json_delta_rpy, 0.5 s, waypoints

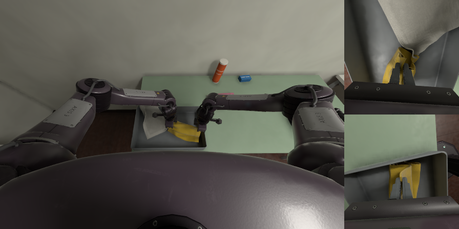R 401 -181 126, 0 -4 -100, -99 13 -1, 4. L 428 9 117, 0 -4 -100, 100 -10 0, 8. Base. Head 0 62. Camera 122 -1 851, 47 0 -89, 0 -100 0

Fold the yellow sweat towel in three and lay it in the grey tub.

{"right": {"position": {"x": -1.5, "y": 0.4, "z": 32.6}, "rotation": {"roll": 0.1, "pitch": 0.1, "yaw": -1.3}, "grip": 0.06}, "left": {"position": {"x": 3.9, "y": 0.3, "z": 31.6}, "rotation": {"roll": 0.1, "pitch": 0.1, "yaw": -2.3}, "grip": 0.05}, "base": {"forward": 0.1, "left": 0.0, "turn_left": 0.0}}
